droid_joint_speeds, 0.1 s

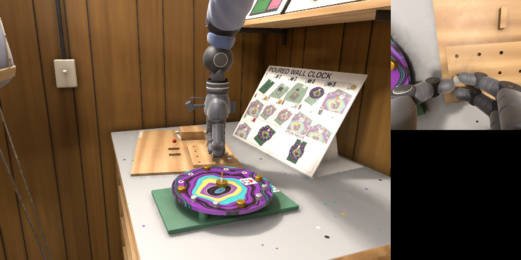R joints 88 26 -109 106 -69 -8 97, 683 -50 42, 1 3 -100, 31 95 3, 2, tips 0 -14 158, 15 14 161, -15 8 158. Torso joints 768. Camera 385 -804 337, 29 92 -27, 95 -30 0

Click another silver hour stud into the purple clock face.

[0.17, 0.30, -0.05, 0.49, -0.03, 0.00, -0.21, 1.00, 0.000, 0.000, 0.000, 0.000, 0.000, 0.000, 0.000, 0.000, 0.000, -0.017]
